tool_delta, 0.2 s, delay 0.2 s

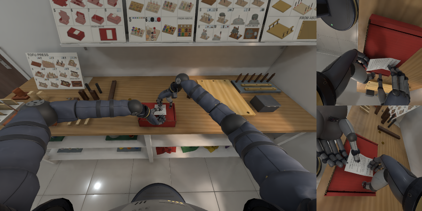R 46 538 481, 12 99 -8, -94 14 32, 49, tips 15 14 124, 21 80 125, 4 78 125, -12 80 121, -28 82 109. L 14 523 411, 68 31 66, 1 -91 41, 26, tips 15 -26 125, 22 -70 125, 4 -63 125, -13 -63 121, -29 -67 109. Base. Head 0 48. Camera 1472, 0 74 67, 100 0 0

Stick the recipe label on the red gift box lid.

R499500506502501500506t500500500i500503500m499508503r500500500 L502497500501500500507t500501500i499499500m500490501r500493500l501496500 B500500500 E501500
